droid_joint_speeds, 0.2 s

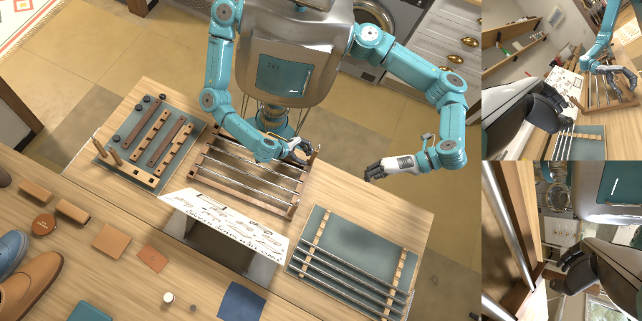R joints 49 2 -58 76 93 -75 -133, 369 156 77, 14 77 -63, -98 20 2, 27, tips 15 26 124, 21 68 125, 4 68 125. L joints 84 71 -66 84 131 -73 -61, 490 340 282, 10 -28 -95, -33 90 -30, 19, tips 15 -30 124, 21 -64 125, 4 -64 125. Torso joints 344. Base. Camera 1009 -17 1271, -43 -5 -90, -22 97 5

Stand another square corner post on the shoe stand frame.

[-0.05, 0.22, 0.06, 0.29, 0.04, -0.07, 0.09, 0.72, 0.000, 0.000, 0.000, 0.000, 0.000, 0.000, 0.000, 0.000, 0.000, 0.00, 0.00, 0.00, -0.01, 0.01, -0.01, -0.01, 0.80, 0.000, 0.000, 0.000, 0.000, 0.000, 0.000, 0.000, 0.000, 0.000, 0.000, 0.000, 0.000, 0.00]
